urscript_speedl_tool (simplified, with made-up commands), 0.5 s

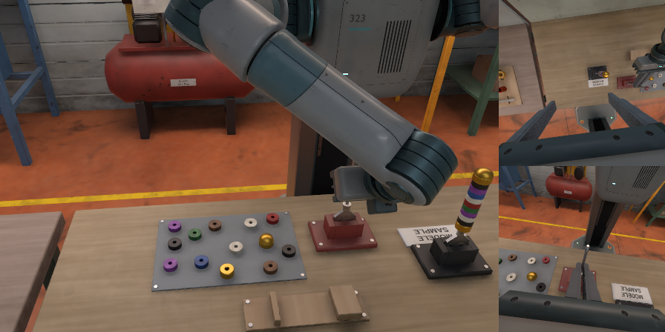R 179 466 585, -7 71 70, 100 0 10, 5. L 460 230 578, 0 100 0, -99 0 -13, 128. Camera 1333, 0 57 82, 100 0 0

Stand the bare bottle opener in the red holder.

right: speedl(in_tool([0.000, -0.001, 0.000, 0.00, 0.00, 0.00]), a=5)
right: rq_move(176)
left: speedl(in_tool([0.000, 0.000, 0.000, 0.00, 0.00, 0.00]), a=5)
left: rq_move(0)
